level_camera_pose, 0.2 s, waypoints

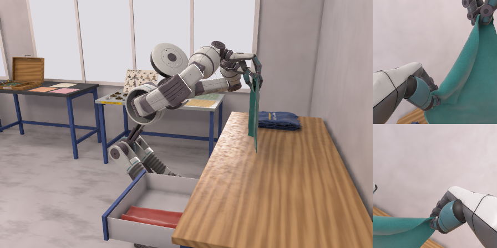R 378 270 1683, 51 85 -14, 82 -53 -22, 0, tips 22 47 154, 30 67 156, 5 63 154. L 437 386 1890, 40 91 -11, -88 41 24, 0, tips 23 -43 154, 31 -63 155, 7 -61 154. Base. Camera 1587, 0 31 95, 100 0 0
R595567671551585486582447478000t500500500i500500500m500500500 L609596723540591489412541524000t500500500i500500500m500500500 B500500500

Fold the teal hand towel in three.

R593574671549586486583449478000t504538482i499472487m501489494 L607604723536593490410537524000t503461483i496526488m500510494
